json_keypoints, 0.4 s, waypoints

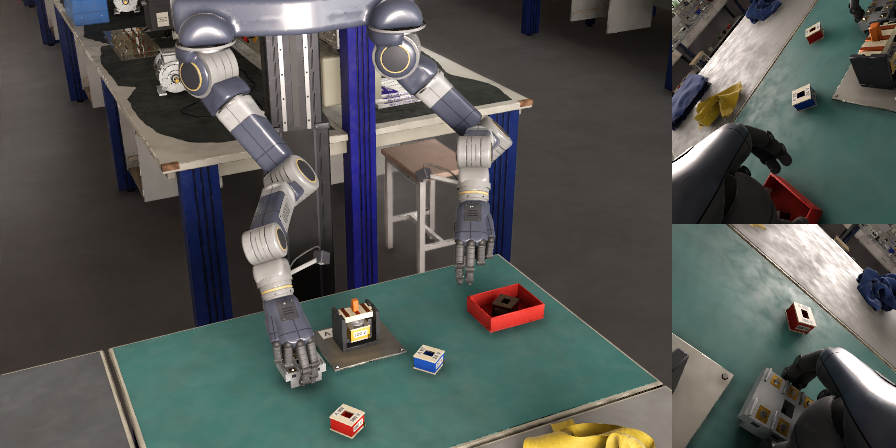R 623 -131 20, 0 0 -100, 98 18 0, 52, tips 15 14 124, 24 81 126, 6 81 125, -10 41 66, -21 39 60. L 494 231 101, 0 1 -100, -94 34 0, 54, tips 15 -12 124, 24 -81 125, 6 -81 125, -10 -40 66, -21 -39 60. Base. Camera 1966 -331 975, -88 18 -44, 22 98 -3
{"right": {"points": [623.7, -131.1, 140.2, 587.8, -137.7, 20.4, 658.8, -124.7, 20.1], "thumb": [15.0, 14.1, 124.4], "index": [23.7, 81.5, 125.5], "middle": [6.0, 81.1, 125.3], "ring": [-9.7, 40.5, 65.9], "little": [-21.3, 39.3, 59.5]}, "left": {"points": [493.8, 230.8, 220.6, 459.3, 244.0, 100.6, 528.7, 218.9, 100.6], "thumb": [15.2, -12.0, 124.1], "index": [23.9, -80.9, 125.2], "middle": [5.8, -80.8, 125.3], "ring": [-9.7, -40.0, 65.9], "little": [-21.4, -38.8, 59.6]}, "base": [0.0, 0.0, 0.000]}

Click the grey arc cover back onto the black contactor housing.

{"right": {"points": [623.5, -131.9, 139.6, 589.8, -138.1, 19.7, 656.6, -125.9, 19.5], "thumb": [15.0, 11.1, 124.4], "index": [23.7, 73.4, 125.6], "middle": [6.0, 73.2, 125.3], "ring": [-9.8, 40.6, 66.2], "little": [-21.4, 39.3, 58.9]}, "left": {"points": [493.6, 230.8, 220.4, 459.1, 244.0, 100.4, 528.7, 218.8, 100.5], "thumb": [15.4, -12.1, 124.1], "index": [23.8, -80.5, 125.2], "middle": [5.7, -80.7, 125.3], "ring": [-9.8, -39.9, 65.9], "little": [-20.8, -38.9, 59.1]}, "base": [0.1, 0.1, 0.000]}
